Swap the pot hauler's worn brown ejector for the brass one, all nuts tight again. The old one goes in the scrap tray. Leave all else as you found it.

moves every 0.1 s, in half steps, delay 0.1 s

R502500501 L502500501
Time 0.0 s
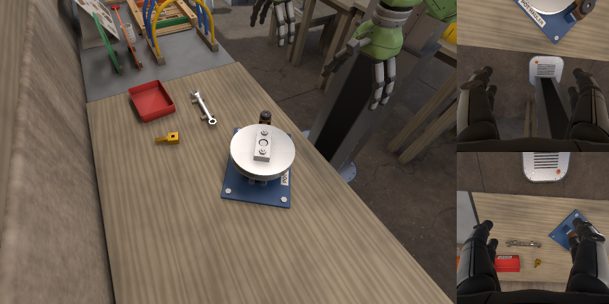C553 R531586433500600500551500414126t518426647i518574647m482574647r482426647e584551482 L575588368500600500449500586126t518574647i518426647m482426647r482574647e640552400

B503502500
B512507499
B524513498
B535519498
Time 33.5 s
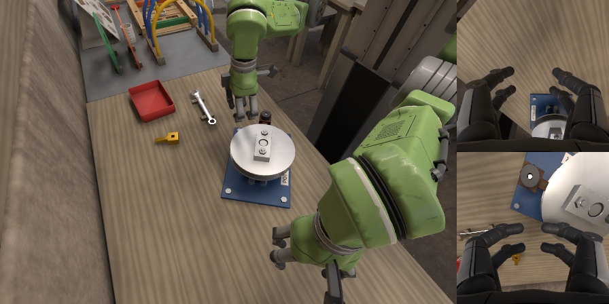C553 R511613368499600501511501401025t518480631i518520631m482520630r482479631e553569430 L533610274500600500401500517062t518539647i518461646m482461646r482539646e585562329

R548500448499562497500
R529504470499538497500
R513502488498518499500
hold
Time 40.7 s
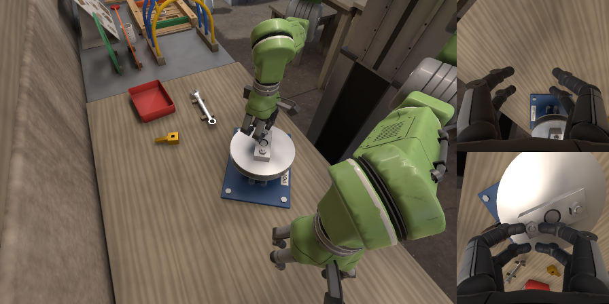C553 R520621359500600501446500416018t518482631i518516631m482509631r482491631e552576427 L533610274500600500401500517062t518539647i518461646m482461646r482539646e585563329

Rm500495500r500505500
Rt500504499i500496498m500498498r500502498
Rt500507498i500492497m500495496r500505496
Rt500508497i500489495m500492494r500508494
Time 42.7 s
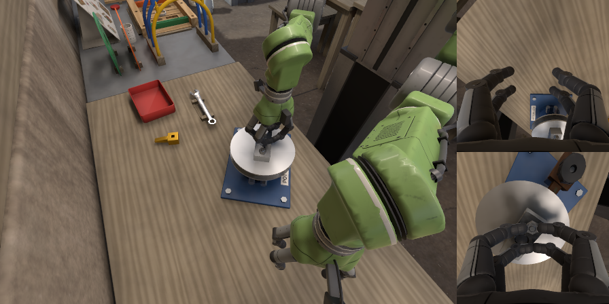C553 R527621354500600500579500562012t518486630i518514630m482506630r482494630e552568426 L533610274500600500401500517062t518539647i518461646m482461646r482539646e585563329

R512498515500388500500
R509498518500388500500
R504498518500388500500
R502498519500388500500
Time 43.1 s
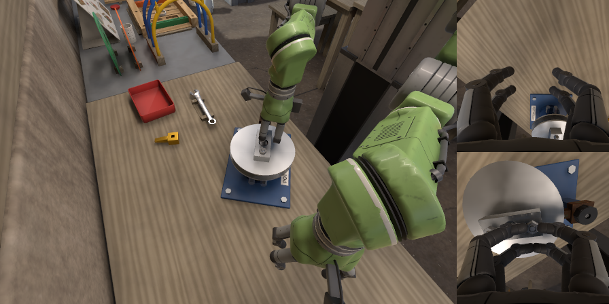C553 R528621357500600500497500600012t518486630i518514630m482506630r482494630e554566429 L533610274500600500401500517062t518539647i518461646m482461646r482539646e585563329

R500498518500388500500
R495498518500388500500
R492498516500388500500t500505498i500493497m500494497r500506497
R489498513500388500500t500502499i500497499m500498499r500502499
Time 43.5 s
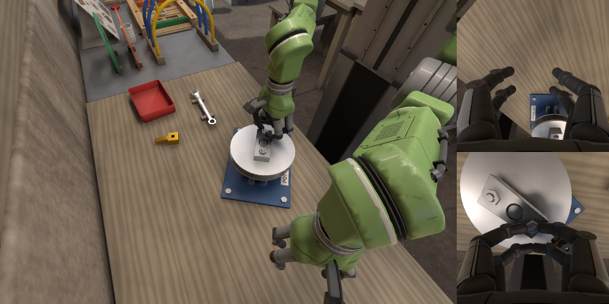C553 R527621360500600500425500566013t519486631i518514631m482506630r482494630e555563432 L533610274500600500401500517062t518539647i518461646m482461646r482539646e585563329

R488498510500404500500t500499500i500501500m500501500r500499500
R499494502500482500500t500498500
R511488496502568501500t500498500i500501500m500502500r500498500
R514484489499608502500t500498500i500502500m500502500r500498500
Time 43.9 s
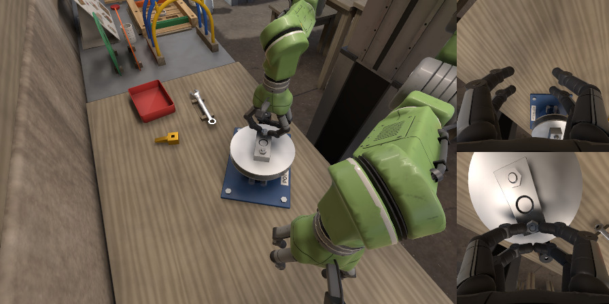C553 R527619360500600501428500570017t518484631i518516631m482508630r482492630e555562432 L533610274500600500401500517062t518539647i518461646m482461646r482539646e585563329

R513486488499614502500t500495500i500505500m500507500r500493500
R509492487500614500500t500495499i500506499m500512500r500488500
R504496487500612500500t500497499i500504499
R501498485500614500500i500501500
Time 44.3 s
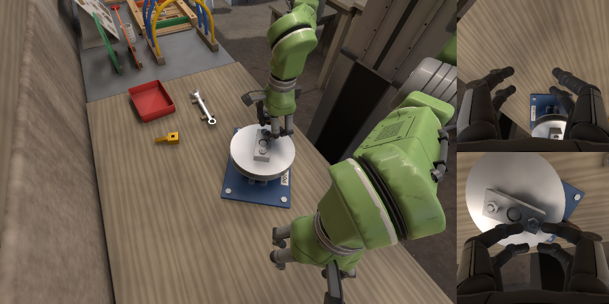C553 R528617357500600500493500600026t518479630i518521630m482518630r482483630e554565429 L533610274500600500401500517062t518539647i518461646m482461646r482539646e585563329

R498500486500614500500t500501500
R494500486500612500500
R491500487500614500500
R489498490500614500500
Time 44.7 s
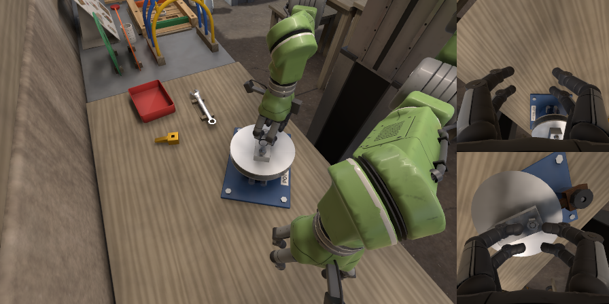C553 R527618354500600500577500564025t518480630i518521631m482520630r482480630e552568425 L533610274500600500401500517062t518539647i518461646m482461646r482539646e585563329

R487498494499614502500
R484498496499612502500
R484500501500612500500
R485500504500614500500
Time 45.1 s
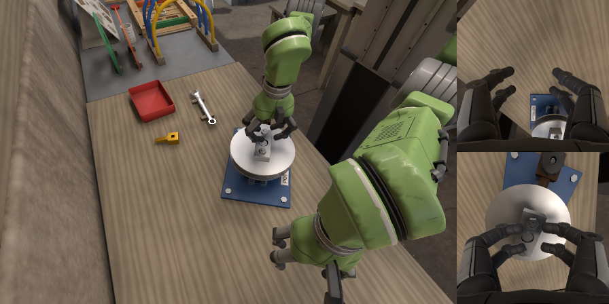C553 R524618353500600500600500496025t518480630i518521631m482520630r482480630e551571423 L533610274500600500401500517062t518539647i518461646m482461646r482539646e585563329

R485500508499614502500
R486498511499614502500
R487498513500612500500
R492498516500612500500
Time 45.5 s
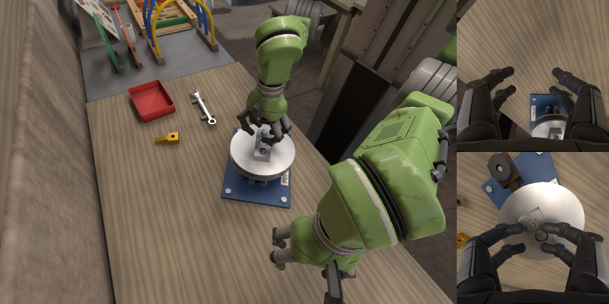C553 R520617354500600500564501423025t518480630i518521631m482520630r482480630e550574423 L533610274500600500401500517062t518539647i518461646m482461646r482539646e585563329

R494500517500612500500
R497500519500614500500
R501500521500614500500
R504504518499612502500
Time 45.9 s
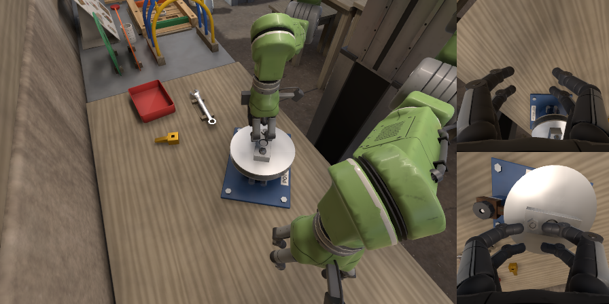C553 R520618358500600500475500403025t518480630i518521631m482520630r482480630e551577425 L533610274500600500401500517062t518539647i518461646m482461646r482539646e585563329

R507510517499614502500t500503500i500497499m500497500r500502500
R512514515500614500500t500505500i500495499m500495500r500504500
R513512513500608500500i500495500
R509508509500570500500t500503500i500495500m500495500r500504500
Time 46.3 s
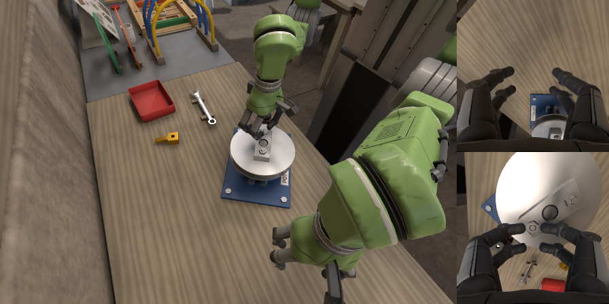C553 R521620361500600501418500443017t518484630i518517630m482516630r482483630e552580427 L533610274500600500401500517062t518539647i518461646m482461646r482539646e585563329

R503502504500526500500t500502500i500496500m500495500r500504500
R501500503500504500500t500498500i500501500m500495500r500504500
Rm500495500r500504500
Rm500495500r500504500
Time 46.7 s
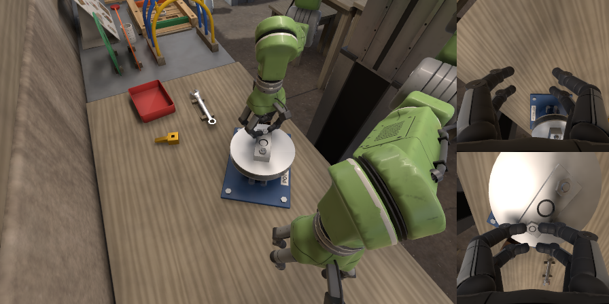C553 R522620361500600500411500454018t518483630i518516631m482510631r482488630e553581428 L533610274500600500401500517062t518539647i518461646m482461646r482539646e585563329

Rm500495500r500504500
Rm500495500r500504500
Rr500504500
Rr500504500
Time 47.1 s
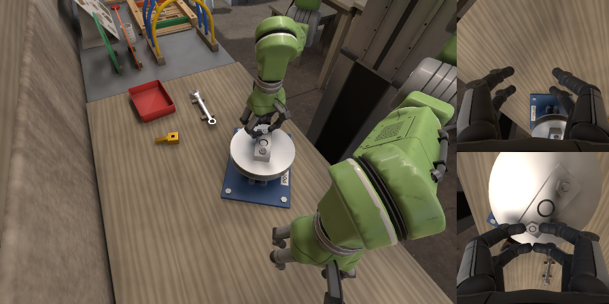C553 R522620361500600500412500453019t518483630i518517631m482506631r482492631e553581428 L533610274500600500401500517062t518539647i518461646m482461646r482539646e585563329

Rt500502500i500499500m500498499r500501500
Rt500505499i500495498m500495497r500504498
R498500499500476500500t500507500i500495500m500498499r500504500
R493500496500430500500t500501500i500499500r500501499
R491498491500398500500t500502499i500497499m500496498r500504498
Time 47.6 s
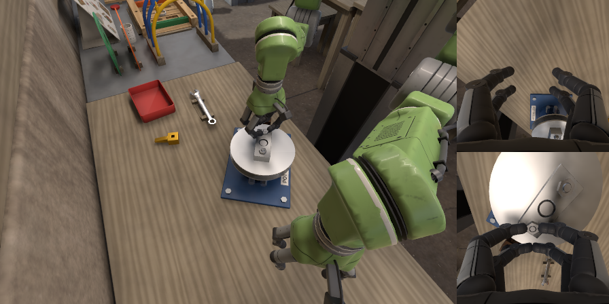C553 R521621361500600501419500442014t519486631i518515631m482505631r482493631e552580427 L533610274500600500401500517062t518539647i518461646m482461646r482539646e585563329

R491498487500388500500t500504497i500493496m500492495r500507495
R494498486500386500500t500506497i500491495m500490494r500509495
R496498485500384500500r500509495
R502498483500386500500t500507497i500491496r500510495
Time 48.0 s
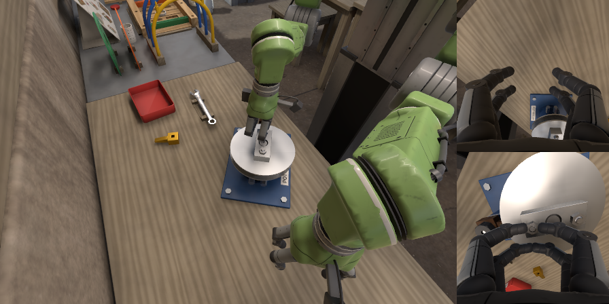C553 R519621357500600501498501400013t519486630i518515630m482505630r482493630e551578424 L533610274500600500401500517062t518539647i518461646m482461646r482539646e585563329

R505498485500386500500
R509498487498386499500
R511498487501386498500
R514498489500386500500
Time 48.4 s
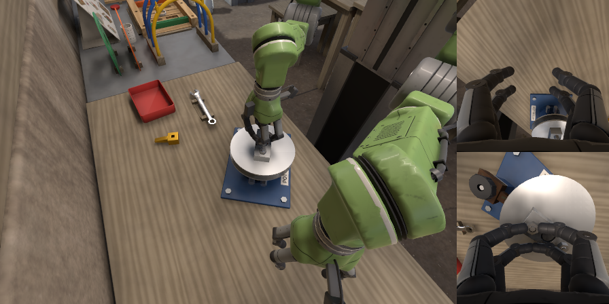C553 R521620354500600501573501432012t519486631i518515630m482505631r482493631e551576423 L533610274500600500401500517062t518539647i518461646m482461646r482539646e585563329

R517498493500386500500
R518498496500386500500
R521498499500386500500
R521498504500386500500
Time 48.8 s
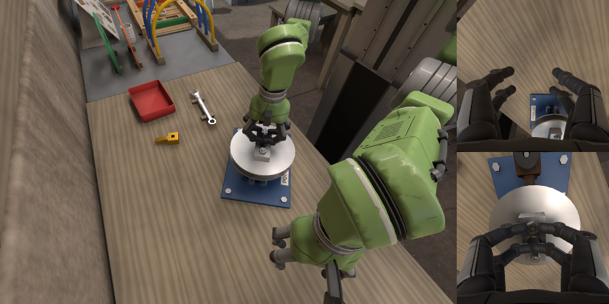C553 R524620353499600500600501510012t519486631i518514631m482505631r482493631e551574423 L533610274500600500401500517062t518539647i518461646m482461646r482539646e585563329

R519500507501386498500
R517498511501386498500
R515498514500386500500
R512498515500388500500
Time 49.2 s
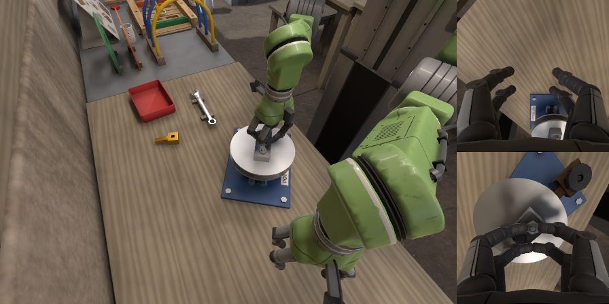C553 R527620355500600500559500581012t519486631i518514631m482505631r482493631e553572426 L533610274500600500401500517062t518539647i518461646m482461646r482539646e585563329

R509498518500386500500
R505498521500386500500
R501500521500386500500
R497500519500386500500
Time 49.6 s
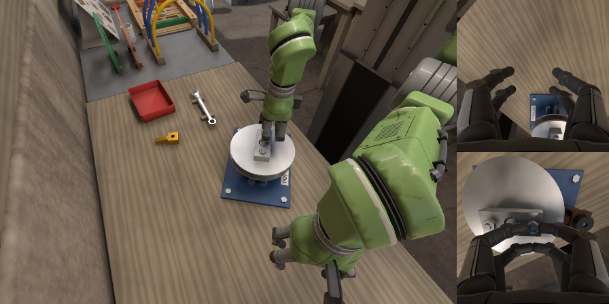C553 R528620358500600500489500599012t519486631i518515631m482505631r482493631e554569430 L533610274500600500401500517062t518539647i518461646m482461646r482539646e585563329

R495498518500386500500
R492498516500386500500t500503498i500495497m500495497r500505497
R488498514500386500500t500499500i500499500m500499500r500501500
R494496508500438500500i500501500m500501500r500499500
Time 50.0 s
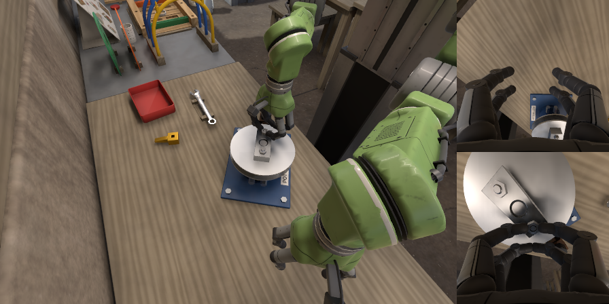C553 R526620361500600500413500549014t519486631i518515631m482505631r482493631e555566432 L533610274500600500401500517062t518539647i518461646m482461646r482539646e585563329

R504490500500528500500t500498500m500502500r500498500
R513486493500592500500i500502499m500502499r500498499
R513486488500612500500t500497500i500502500m500503500r500497500
R509490487502614501500t500493500i500508500m500512500r500488500
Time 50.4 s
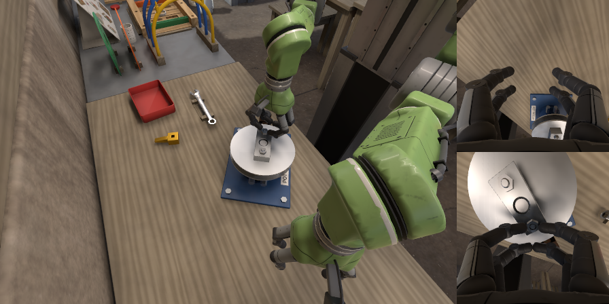C553 R528618360500600500444500583018t519484631i518517631m482508631r482490631e554567431 L533610274500600500401500517062t518539647i518461646m482461646r482539646e585563329

R507494486500614500500t500495500i500506500m500513500
R504498484499614502500t500498500i500502500
R498498486500614500500i500498500
R496498487500614500500
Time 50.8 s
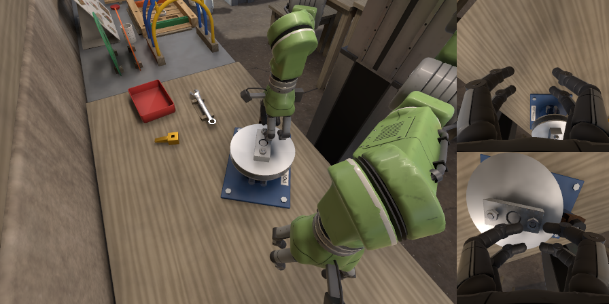C553 R528617356500600500514500599028t519479631i518522631m482520631r482480631e553570427 L533610274500600500401500517062t518539647i518461646m482461646r482539646e585563329

R493500487500612500500
R492500489500612500500
R487498491499614502500
R487498496500614500500
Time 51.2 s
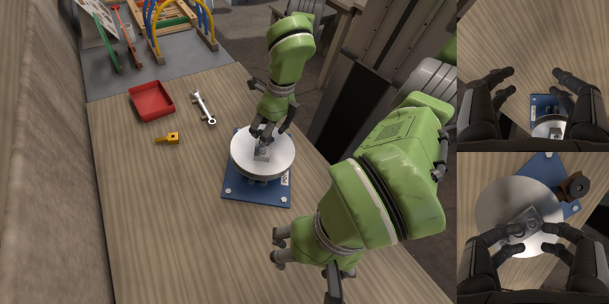C553 R526617353500600500583500556025t519479631i518520631m482521631r482479631e552573424 L533610274500600500401500517062t518539647i518461646m482461646r482539646e585563329

R485500499500614500500
R483500503500612500500
R484498505499612502500
R485498508499614502500
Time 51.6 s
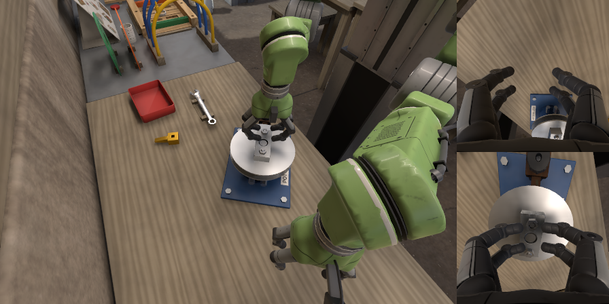C553 R522617353500600500594500466025t519479631i518520631m482521631r482479631e550575422 L533610274500600500401500517062t518539647i518461646m482461646r482539646e585563329

R487500512500614500500
R490500515500612500500
R492498516500614500500
R495498518500614500500
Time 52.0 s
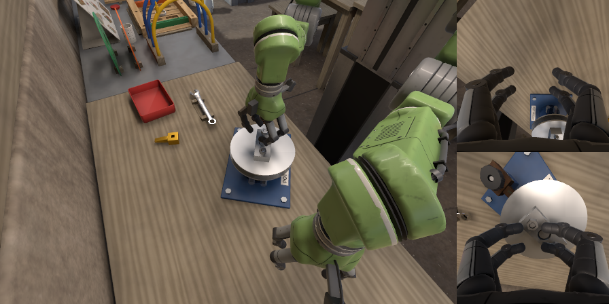C553 R520617356500600500537500407025t519479631i518520631m482521631r482479631e550578422 L533610274500600500401500517062t518539647i518461646m482461646r482539646e585563329

R499500520500612500500
R504504520500612500500
R506508519499612502500
R510510516499614502500t500506500i500495500m500495500r500505500
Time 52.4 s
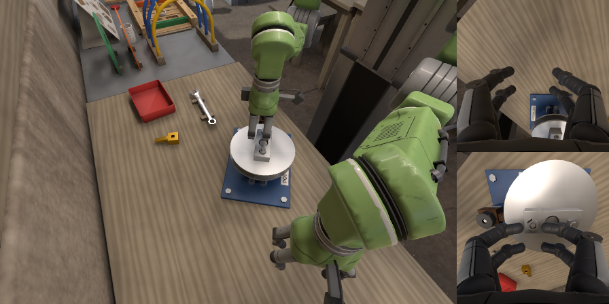C553 R520618359500600500465500406025t519479631i518520631m482521631r482479631e551580425 L533610274500600500401500517062t518539647i518461646m482461646r482539646e585563329

R512514515500616500500
R510510512500592500500t500505500i500495500m500495500r500505500
R505504507500546500500t500503500m500495500r500505500
Rt500498500i500500499m500495500r500505500
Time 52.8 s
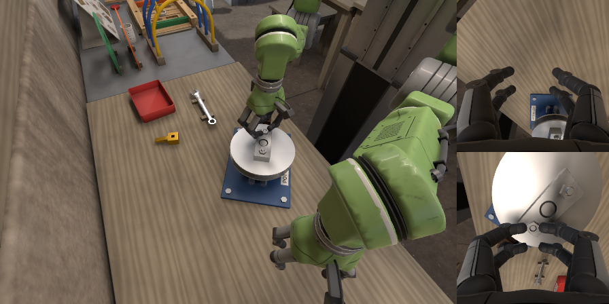C553 R522620361500600500412500453015t519485631i518516631m482515631r482485631e552582427 L533610274500600500401500517062t518539647i518461646m482461646r482539646e585563329

Rm500495500r500505500
R501500503500500500500m500495500r500505500
Rm500495500r500505500
Rm500495499r500505499
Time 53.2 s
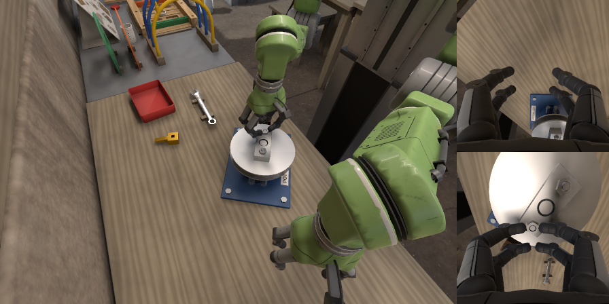C553 R522620361500600500411500454018t519483631i518516630m482510631r482490631e552582427 L533610274500600500401500517062t518539647i518461646m482461646r482539646e585563329

Rt500502499i500499500m500499499r500501499
Rt500505498i500495498m500496497r500504497
Rt500507497i500492497m500493496r500507496
Rt500506497i500491495m500492495r500508495
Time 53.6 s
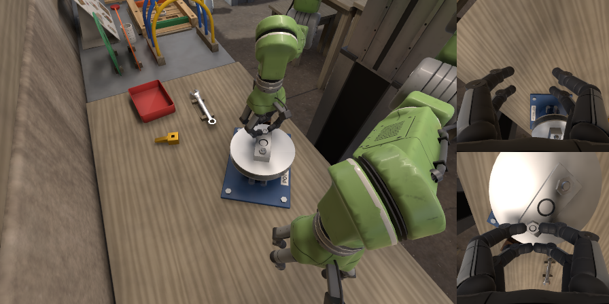C553 R522620361500600500411500454014t519485630i518515630m482506630r482493630e552582428 L533610274500600500401500517062t518539647i518461646m482461646r482539646e585563329

R498498499500476500500i500491496m500493496r500507496
R494498495500432500500t500506497i500491496m500492496r500508496
R491498491500400500500
R493498487500390500500
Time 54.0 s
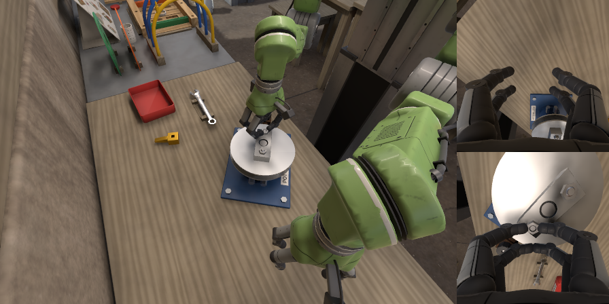C553 R521620360500600501430500428013t519486630i518515630m482506629r482494629e552582426 L533610274500600500401500517062t518539647i518461646m482461646r482539646e585563329

R496498487500388500500
R499498484500388500500
R502498483500388500500
R505498485500388500500
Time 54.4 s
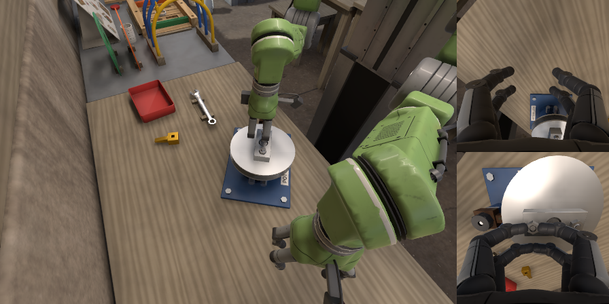C553 R519620356499600500516500401012t519486630i518514630m482506630r482494630e551580423 L533610274500600500401500517062t518539647i518461646m482461646r482539646e585563329

R509498487500390500500
R513498488500388500500
R516500490500388500500
R517498493500390500500
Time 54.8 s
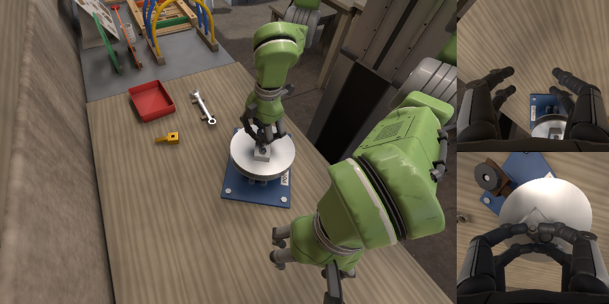C553 R521620354499600500577501436012t519486630i518514630m482506630r482494630e550578422 L533610274500600500401500517062t518539647i518461646m482461646r482539646e585563329

R517498497501390498500
R520500501500388500500
R519498503500388500500
R519498507500390500500
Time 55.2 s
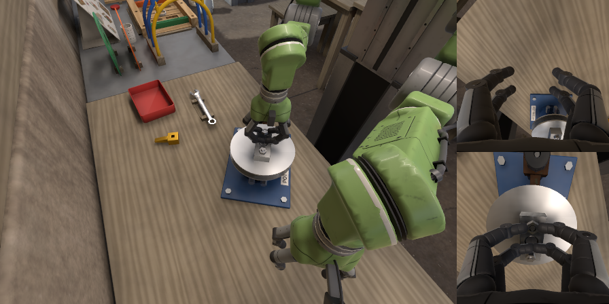C553 R524620353499600500599500513012t519486630i518514630m482506630r482494630e551576423 L533610274500600500401500517062t518539647i518461646m482461646r482539646e585563329

R517500511500390500500
R515498514500390500500
R512498515500388500500
R509498518500388500500
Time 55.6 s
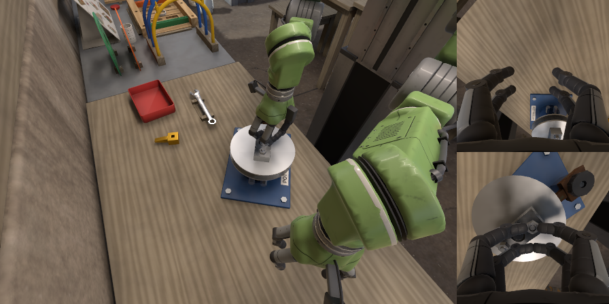C553 R527620355499600500558500581012t519486630i518514630m482506630r482494630e553574426 L533610274500600500401500517062t518539647i518461646m482461646r482539646e585563329

R506498519500390500500
R502500519500390500500
R497498519500390500500
R495498518500388500500
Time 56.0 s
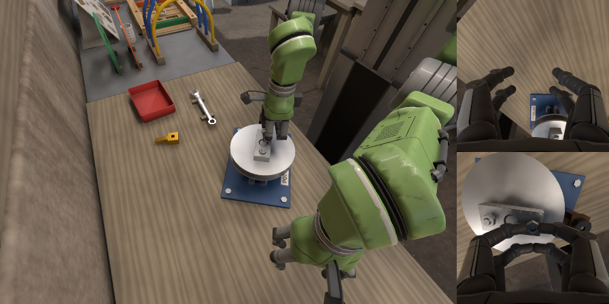C553 R528620358500600500480500598012t519486630i518514630m482506630r482494630e554571430 L533610274500600500401500517062t518539647i518461646m482461646r482539646e585563329

R492498516500388500500
R488500514500390500500
R490496511500414500500
R497490505500456500500
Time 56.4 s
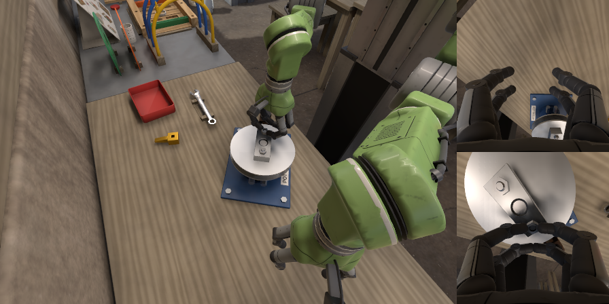C553 R526620361500600500416500554012t519486630i518514630m482506630r482494630e555568432 L533610274500600500401500517062t518539647i518461646m482461646r482539646e585563329

R501484503
R501480503
R502478501
R502482501
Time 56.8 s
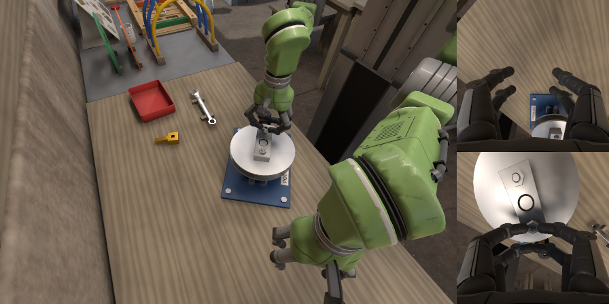C553 R526616361500600500410500544012t519486630i518514630m482506630r482494630e554567432 L533610274500600500401500517062t518539647i518461646m482461646r482539646e585563329

R501488503
Re499482497
hold
hold
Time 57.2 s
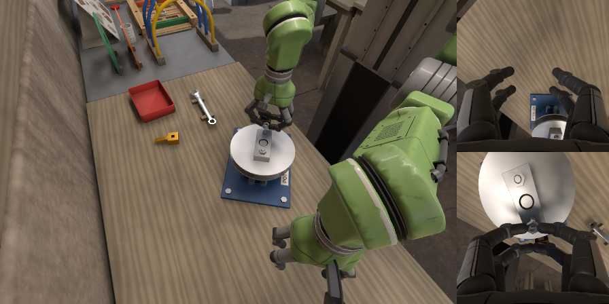C553 R526614361500600500410500544012t519486630i518514630m482506630r482494630e554565432 L533610274500600500401500517062t518539647i518461646m482461646r482539646e585563329

hold
R491494500500502500500
R476488499500504500500
R446488495500508500500
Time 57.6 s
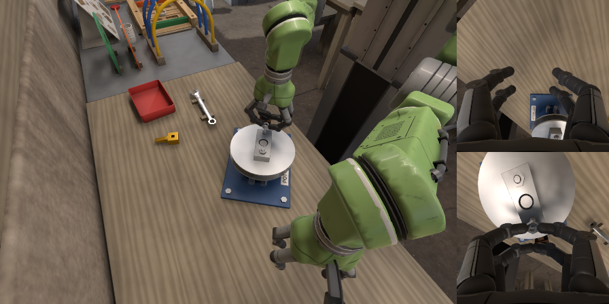C553 R524614361500600500411500545012t519486630i518514630m482506630r482494630e554565430 L533610274500600500401500517062t518539647i518461646m482461646r482539646e585563329

R421492492500512500500
R401500488499516502500
R389508489499518502500
R386522490499516502500
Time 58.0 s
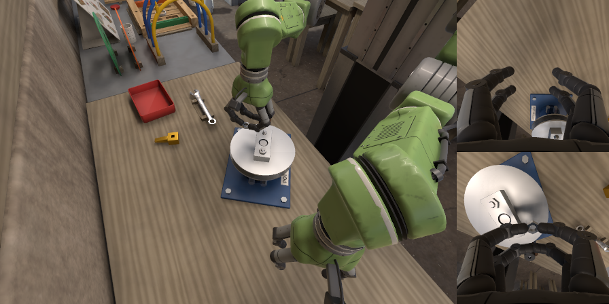C553 R503614359500600500417500555012t519486630i518514630m482506630r482494630e546564421 L533610274500600500401500517062t518539647i518461646m482461646r482539646e585563329

R393534491499516502500
R408554492499514502500
R423572493499512502500
R445588495499510502500
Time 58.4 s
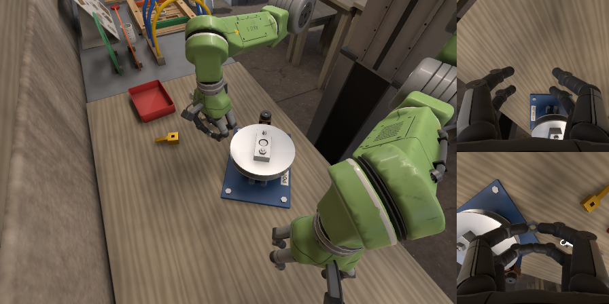C553 R483625356501600501423500563012t519486630i518514630m482506630r482494630e535565412 L533610274500600500401500517062t518539647i518461646m482461646r482539646e585563329

R463594497498506504500
R479590501498504504500
R490580502
R497568501
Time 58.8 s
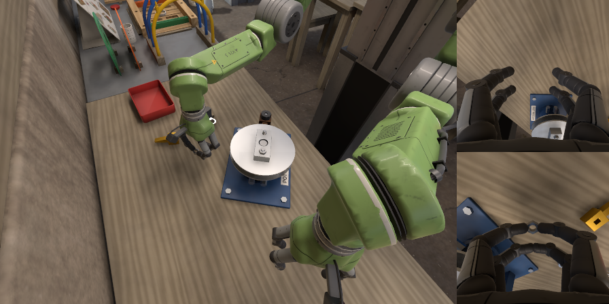C553 R477644356501600501425500566012t519486630i518514630m482506630r482494630e531568409 L533610274500600500401500517062t518539647i518461646m482461646r482539646e585563329

R502558501
R504542500
R504528502t500504498i500493497m500494497r500506497
R504516502t500502499i500498499m500498499r500502499
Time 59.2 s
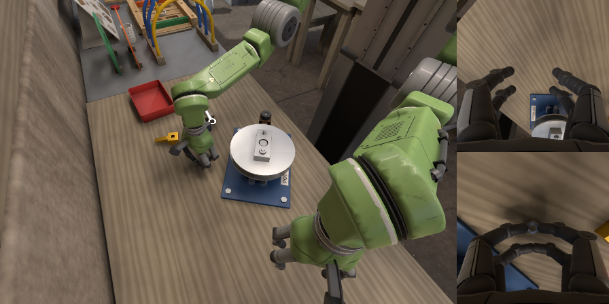C553 R477653356500600501425500566012t519486630i518514630m482506630r482494630e530570408 L533610274500600500401500517062t518539647i518461646m482461646r482539646e585563329

R502508501t500499500i500501500m500501500r500499500
Rt500499500i500501500
Rt500498500i500501500m500502500r500498500
Rt500498500i500502500m500502500r500498500
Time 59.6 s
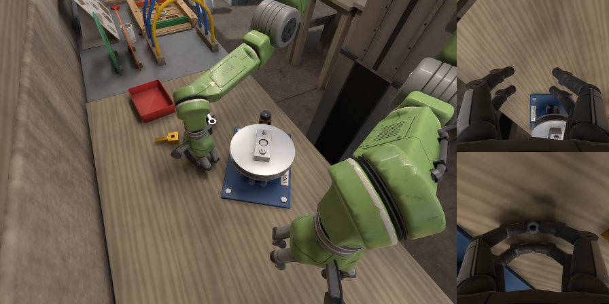C553 R477655356500600500425500566016t519484631i518516631m482508630r482492630e529570408 L533610274500600500401500517062t518539647i518461646m482461646r482539646e585563329

Rt500494500i500506500m500507500r500493500
Rt500493500i500508500m500513500r500487500
R501500503t500496500i500505500
Ri500501500
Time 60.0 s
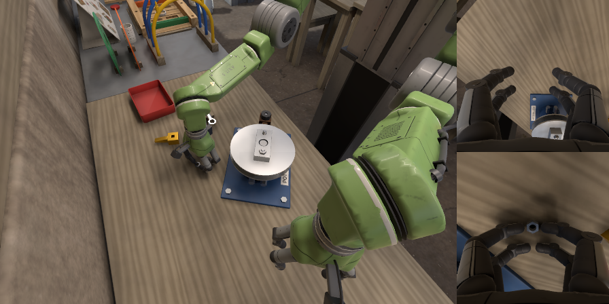C553 R477654356500600500425500566028t519478631i518522631m482516630r482484630e530570408 L533610274500600500401500517062t518539647i518461646m482461646r482539646e585563329

hold
Ri500498500
Ri500499500
hold
R502492501
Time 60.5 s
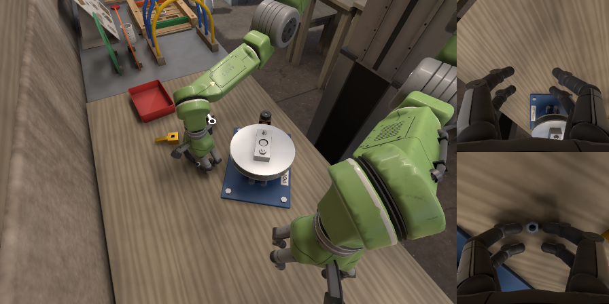C553 R477655356500600500425500566028t519478631i518522631m482521630r482479630e530570408 L533610274500600500401500517062t518539647i518461646m482461646r482539646e585563329

R502484501
R501472503
R501458503t500501500i500499500
R502440501500504500500t500503499i500496498m500496499r500503499
